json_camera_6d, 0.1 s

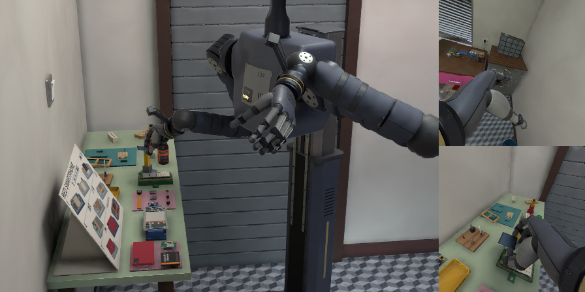R -253 16 2104, -54 78 30, -18 -46 87, 18, tips 17 24 107, 18 69 108, 7 44 67, -10 42 59, -21 40 54. L 52 -29 1236, -78 62 -6, -32 -31 90, 96, tips 15 12 123, 21 -106 124, 4 -106 125, -13 -107 122, -28 -104 102. Base. Camera 872, 0 -94 -35
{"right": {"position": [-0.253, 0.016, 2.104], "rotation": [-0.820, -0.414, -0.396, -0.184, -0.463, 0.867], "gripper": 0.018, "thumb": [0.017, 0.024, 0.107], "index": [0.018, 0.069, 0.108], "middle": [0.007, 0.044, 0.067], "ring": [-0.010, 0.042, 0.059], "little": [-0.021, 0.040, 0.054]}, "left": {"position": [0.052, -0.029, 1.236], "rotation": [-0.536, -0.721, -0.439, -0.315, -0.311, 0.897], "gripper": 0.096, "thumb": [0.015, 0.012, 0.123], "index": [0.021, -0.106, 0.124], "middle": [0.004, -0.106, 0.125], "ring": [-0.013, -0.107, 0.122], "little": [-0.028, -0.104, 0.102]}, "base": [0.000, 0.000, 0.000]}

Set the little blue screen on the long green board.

{"right": {"position": [-0.239, 0.056, 2.116], "rotation": [-0.883, -0.339, -0.326, -0.171, -0.414, 0.894], "gripper": 0.002, "thumb": [0.017, 0.026, 0.106], "index": [0.018, 0.065, 0.107], "middle": [0.007, 0.045, 0.067], "ring": [-0.010, 0.041, 0.060], "little": [-0.021, 0.040, 0.054]}, "left": {"position": [0.051, -0.029, 1.236], "rotation": [-0.536, -0.721, -0.439, -0.316, -0.310, 0.897], "gripper": 0.096, "thumb": [0.015, 0.012, 0.123], "index": [0.021, -0.106, 0.124], "middle": [0.004, -0.106, 0.125], "ring": [-0.013, -0.107, 0.122], "little": [-0.028, -0.104, 0.102]}, "base": [0.000, 0.000, 0.000]}
